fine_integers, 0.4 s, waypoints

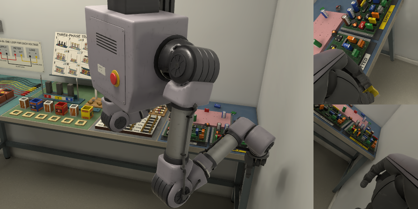R 369 -214 158, 1 0 -100, 82 58 1, 23, tips 15 20 124, 23 73 126, 5 43 74, -11 40 66, -27 38 59. L 389 244 106, -34 -18 -92, -93 -7 36, 0, tips 15 -38 123, 21 -54 125, 5 -53 125, -12 -43 56, -28 -40 51. Base. Camera -455 -755 844, 53 73 -42, 82 -57 3
36919,-21448,15754,14382,27836,86,2272,1480,2021,12389,2280,7287,12569,500,4300,7417,-1132,4026,6591,-2709,3783,5948,38876,24436,10562,20535,-18468,-1958,8,1492,-3846,12326,2102,-5383,12499,500,-5324,12458,-1177,-4281,5589,-2773,-4013,5118,0,0,0

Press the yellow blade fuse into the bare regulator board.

36925,-21412,15753,14384,27842,92,2374,1488,1993,12390,2329,7345,12569,500,4351,7361,-1134,4025,6601,-2710,3782,5957,40214,26006,8907,23251,-13131,-2809,0,2087,-7560,10222,1904,-3005,11212,500,-3365,11189,-1157,-4290,5591,-2754,-4023,5119,23,12,1
